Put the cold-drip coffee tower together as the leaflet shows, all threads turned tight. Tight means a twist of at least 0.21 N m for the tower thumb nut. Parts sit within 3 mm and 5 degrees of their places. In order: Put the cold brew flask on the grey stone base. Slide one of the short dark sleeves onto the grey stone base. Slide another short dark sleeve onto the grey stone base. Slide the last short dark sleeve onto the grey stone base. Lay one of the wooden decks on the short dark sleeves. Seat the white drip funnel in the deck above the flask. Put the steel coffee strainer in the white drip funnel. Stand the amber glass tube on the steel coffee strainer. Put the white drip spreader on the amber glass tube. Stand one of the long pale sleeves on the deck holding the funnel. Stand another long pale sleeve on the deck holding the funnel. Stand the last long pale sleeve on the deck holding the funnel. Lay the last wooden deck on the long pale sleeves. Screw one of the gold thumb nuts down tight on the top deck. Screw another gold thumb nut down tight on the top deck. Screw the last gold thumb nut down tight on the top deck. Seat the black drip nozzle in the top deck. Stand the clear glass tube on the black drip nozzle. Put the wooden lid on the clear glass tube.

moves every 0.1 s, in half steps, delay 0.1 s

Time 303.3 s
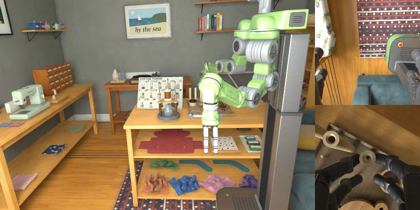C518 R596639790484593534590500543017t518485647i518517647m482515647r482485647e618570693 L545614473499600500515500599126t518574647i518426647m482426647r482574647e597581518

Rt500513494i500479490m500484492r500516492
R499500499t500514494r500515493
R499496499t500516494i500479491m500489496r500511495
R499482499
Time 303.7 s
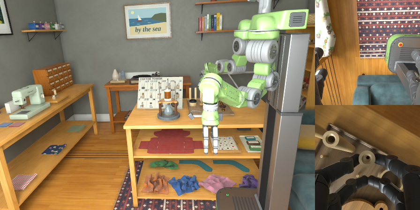C518 R596639790484593534590500543014t518485646i518515646m482506642r482495643e618570693 L545614473499600500515500599126t518574647i518426647m482426647r482574647e597581518

R497464497m500489495e510496501 Le515494510
R497444497
R490434491
R468426469
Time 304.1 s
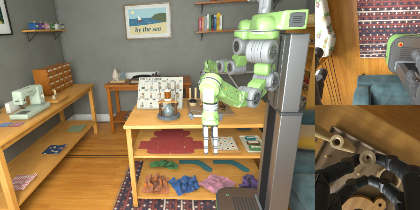C518 R596633790484593534590500543014t518486646i518516646m482506643r482494643e618570692 L545614473499600500515501599126t518574647i518426647m482426647r482574647e597581518

R444426445500500500500
R431430430
R428432428
R426432429
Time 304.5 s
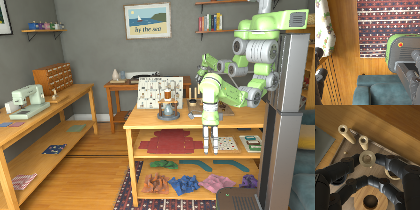C518 R588618782483592535590500543014t518486646i518516646m482506643r482494643e615569685 L545614473499600500515501599126t518574647i518426647m482426647r482574647e597581518

R428432431
R428432431
R427430432497502500500
R425428434
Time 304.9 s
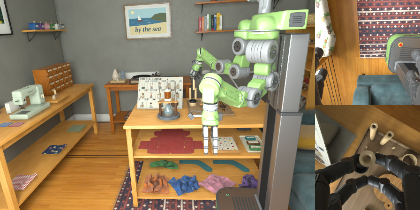C518 R574603767483592535590500543014t518486646i518516646m482506643r482494643e610567676 L545614473499600500515501599126t518574647i518426647m482426647r482574647e597581518

R427428435
R428426436
R427424438499500499500
R428422439e471462493 Le513494509
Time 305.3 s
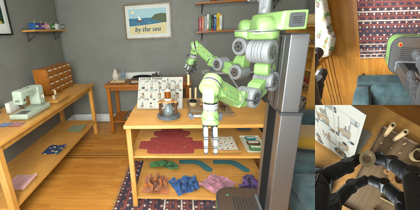C518 R560588754484592535591500542014t518486646i518516646m482506643r482494643e604561671 L544614473499600500515501599126t518574647i518426647m482426647r482574647e597581518

R427424441e470460492
R426426439e466458494
R423432437499502499500e468452488 Le513498509
R418438433
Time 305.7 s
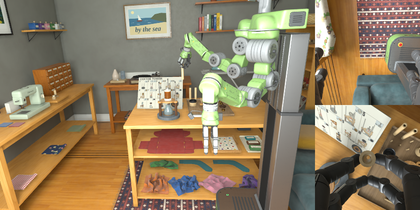C518 R546572742484592535591500542014t518486646i518516646m482506643r482494643e596553669 L545614473499600500515500599126t518574647i518426647m482426647r482574647e598580518

R416446429
R415458424499500501500
R415468424
R419482428
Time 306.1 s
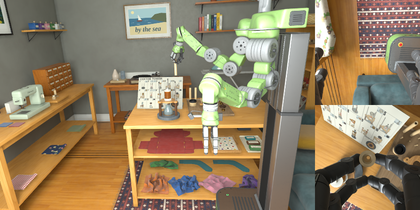C518 R529560728485593535591500541014t518486646i518516646m482506643r482494643e587544665 L544614473499600500515500599126t518574647i518426647m482426647r482574647e597581518

R431500436
R450518453
R467526471
R484520488
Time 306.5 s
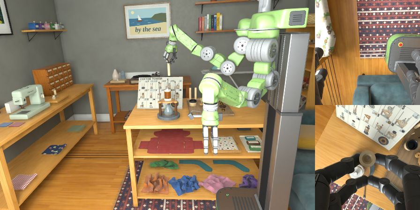C518 R516559715485593534591500541014t518486646i518516646m482506643r482494643e580542660 L544614473499600500515500599126t518574647i518426647m482426647r482574647e598581518

R493508496
hold
hold
R493508499
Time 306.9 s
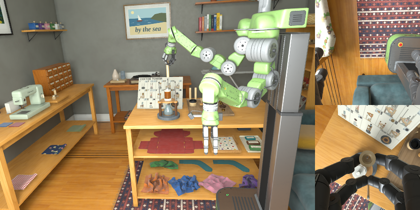C518 R514561714484593534591500541014t518486646i518516646m482506643r482494643e579543659 L545614473499600500515500599126t518574647i518426647m482426647r482574647e598581518

R490514499501500499500
R492522501
R494530500e516514500
R497544500e520524499
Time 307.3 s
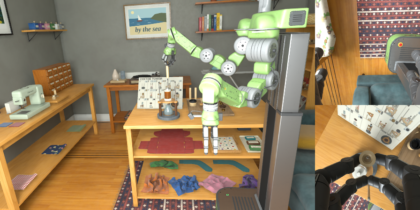C518 R514563714485593535591500541014t518486646i518516646m482506643r482494643e579545659 L544614473499600500515500599126t518574647i518426647m482426647r482574647e598581518

R497558497e522534496
R497578497e522550496 Le512496508
R496590499
R496600499
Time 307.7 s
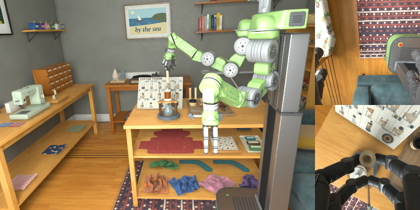C518 R514574714485593535591500541014t518486646i518516646m482506643r482494643e581551658 L545614473499600500515500599126t518574647i518426647m482426647r482574647e598581518

R496600499
R497594497
R497582497
R499566499
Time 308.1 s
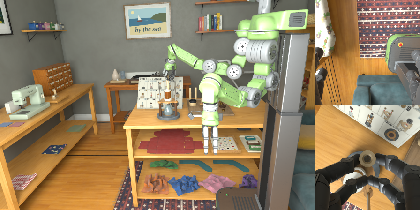C518 R514594714485593534591500541014t518486646i518516646m482506643r482494643e583564656 L544614473499600500515500599126t518574647i518426647m482426647r482574647e598581518

R499550499
R496528499
R496510499
hold
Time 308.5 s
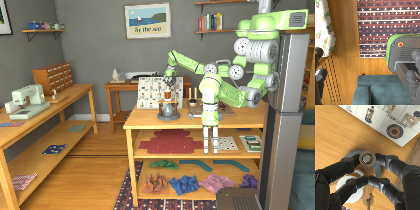C518 R514604714485593535591500541014t518486646i518516646m482506643r482494643e585569655 L544614473499600500515500599126t518574647i518426647m482426647r482574647e598581518

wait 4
R496504499
hold
hold
Rt500511495i500483493m500492496r500508496
Rt500504499i500494498m500497499r500503499
Rt500499500i500501500m500501500r500499500
Rt500499500i500501500m500501500r500499500
Rt500498500i500502500m500502500r500498500
R496502499t500498500i500502500m500502500r500498500
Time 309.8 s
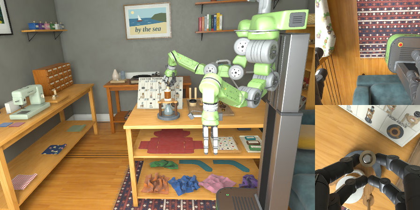C518 R514604714485593535591500541018t518484647i518518647m482507643r482493643e585569655 L545614473499600500515500599126t518574647i518426647m482426647r482574647e598581518

R497494497t500494500i500505500m500507501r500492501
R498482493t500492500i500508500m500513502r500487502
R501470487i500505500m500513503r500487503
R506460484i500503500m500511502r500490502
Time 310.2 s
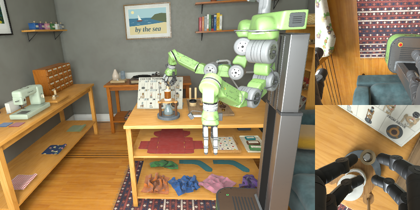C518 R514601713485592535591500541030t518477647i518523647m482516644r482484645e585569655 L544614473499600500515500599126t518574647i518426647m482426647r482574647e598581518

R529448488
R554442497r500496501
R575460524m500502501
R582490552
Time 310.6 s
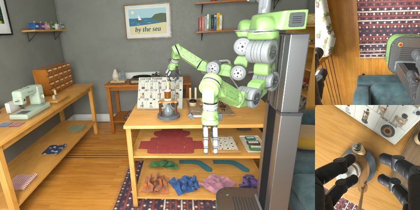C518 R522590712484592535591500542034t518475647i518525647m482524646r482476646e589566654 L544614473499600500515500599126t518574647i518426647m482426647r482574647e598581518

R579516573
R569530582
R562538584
R558542586
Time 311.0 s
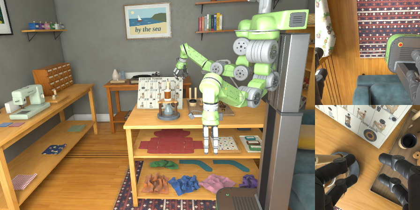C518 R539593727484593534591500541034t518475647i518525647m482525647r482475647e597567657 L545614473499600500515500599126t518574647i518426647m482426647r482574647e598581518

R556542587
R556544587
R556546587500498500500
R556548584
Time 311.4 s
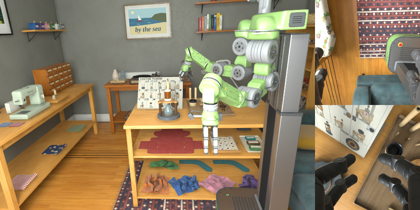C518 R551602745485593534591500542034t518475647i518525647m482525647r482475647e602570665 L545614473499600500515500599126t518574647i518426647m482426647r482574647e597581518

R557548583
R559548581
R560546583
R563548580
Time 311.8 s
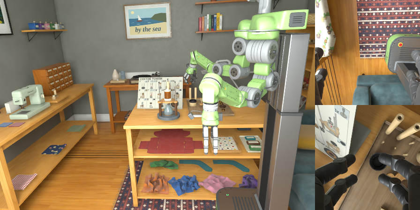C518 R563611762484593533591500542034t518475647i518525647m482525647r482475647e605572674 L545614473499600500515500599126t518574647i518426647m482426647r482574647e597581518

R564550578
R564550575503498500500
R561548570
R556548563
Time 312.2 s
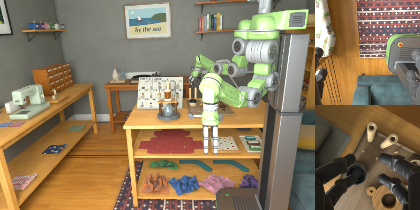C518 R577621778484593533590500543034t518475647i518525647m482525647r482475647e609572683 L545614473499600500515500599126t518574647i518426647m482426647r482574647e597581518

R541544547
R525538533
R509522516
R502508504
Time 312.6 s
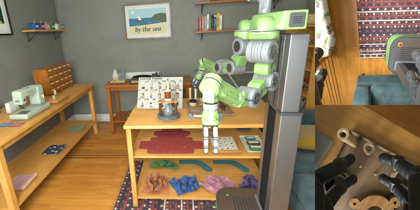C518 R585630788484593533590500543034t518475647i518525647m482525647r482475647e613571691 L545614473499600500515500599126t518574647i518426647m482426647r482574647e597581518

hold
hold
hold
hold
R495522506
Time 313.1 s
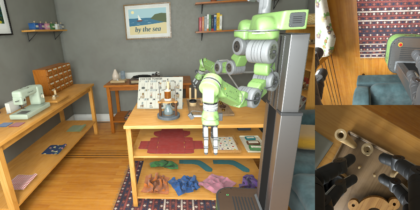C518 R585630788484593534590500543034t518475647i518525647m482525647r482475647e613571691 L545614473499600500515500599126t518574647i518426647m482426647r482574647e597581518

R491542513
R490550515
R490542515
R493526507
